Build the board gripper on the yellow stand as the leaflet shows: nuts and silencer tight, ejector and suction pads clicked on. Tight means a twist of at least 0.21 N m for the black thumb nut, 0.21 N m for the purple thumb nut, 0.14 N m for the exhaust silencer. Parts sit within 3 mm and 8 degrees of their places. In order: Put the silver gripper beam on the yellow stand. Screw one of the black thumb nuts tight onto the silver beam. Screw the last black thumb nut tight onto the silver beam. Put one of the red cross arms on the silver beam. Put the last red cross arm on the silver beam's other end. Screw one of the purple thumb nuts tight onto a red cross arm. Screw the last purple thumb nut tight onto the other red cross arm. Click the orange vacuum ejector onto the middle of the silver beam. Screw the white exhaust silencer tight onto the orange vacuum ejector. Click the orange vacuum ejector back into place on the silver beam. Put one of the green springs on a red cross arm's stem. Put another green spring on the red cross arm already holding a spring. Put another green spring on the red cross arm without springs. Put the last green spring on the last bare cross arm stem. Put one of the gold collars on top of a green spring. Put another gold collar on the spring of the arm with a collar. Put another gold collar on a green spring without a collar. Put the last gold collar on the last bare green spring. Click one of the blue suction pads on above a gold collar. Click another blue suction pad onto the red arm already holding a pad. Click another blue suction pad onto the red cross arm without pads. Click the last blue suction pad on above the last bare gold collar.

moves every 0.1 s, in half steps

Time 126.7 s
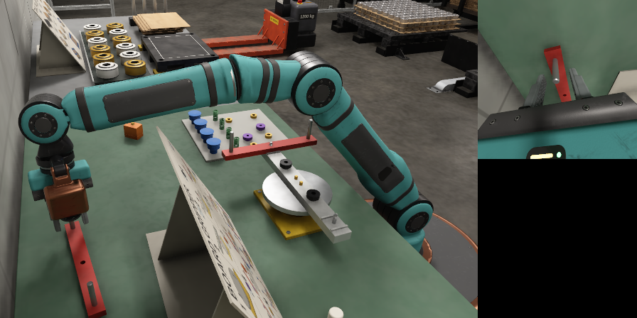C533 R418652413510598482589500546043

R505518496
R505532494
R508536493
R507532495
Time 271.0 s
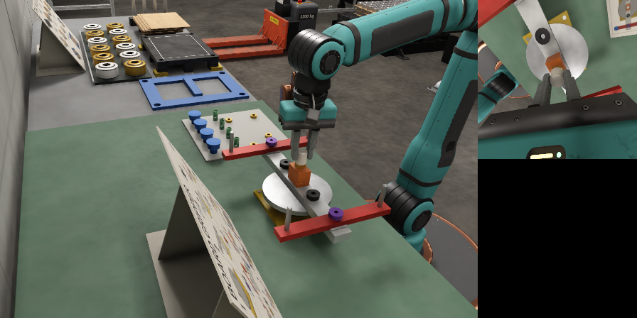C533 R539624442501600500400501495023

R498502500500646502500
R498502500500640502500
R498502501501602502500
R498502501499560503500
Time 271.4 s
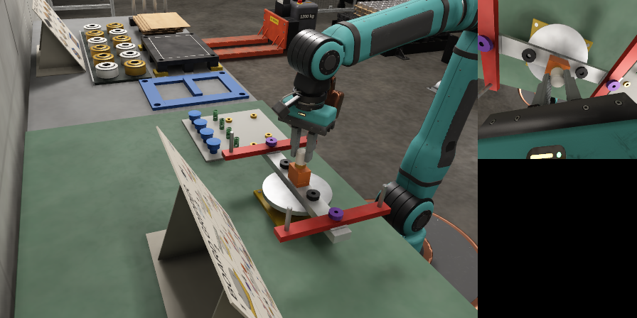C533 R539624442501600500420501559023

hold
hold
R499502501
hold
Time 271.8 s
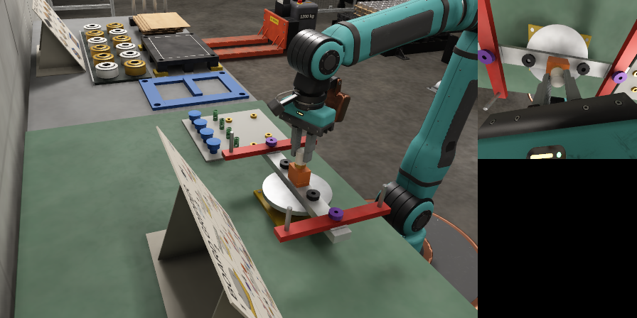C533 R539624442501600500431501572023

R499502501500500503510
hold
hold
hold
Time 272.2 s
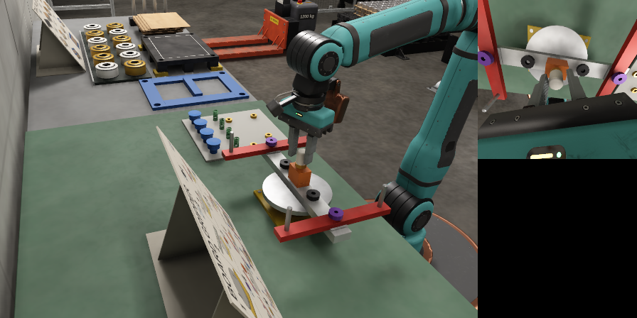C533 R539625442501600500431500572033

R503498500500476500500
R503498500500432500500
R501500501500390500500
R501500502500366500500
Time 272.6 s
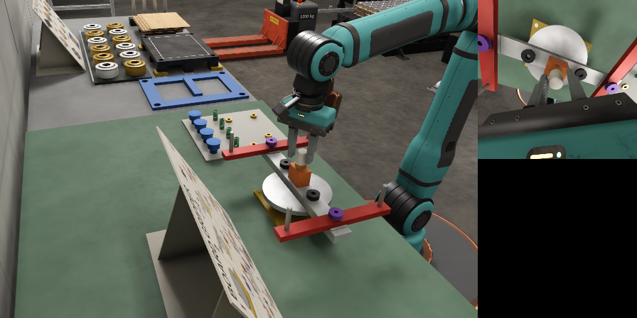C533 R539625442500600500413500550033

R504500502500356500500
R503500501500354500500
R502500502500352502500
R502500502500352502500
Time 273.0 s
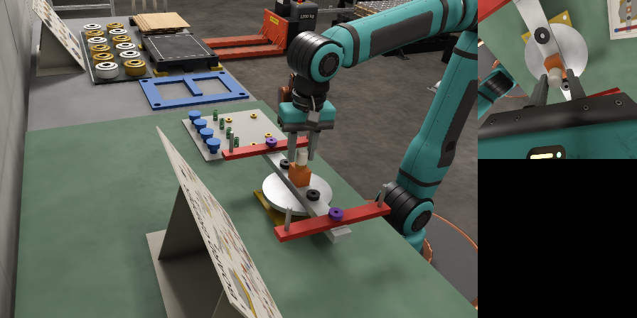C533 R539625442501600500402501482033

R502500501499352502500
R502500501500354500500
R502500501500354500500
R501500502500352500500
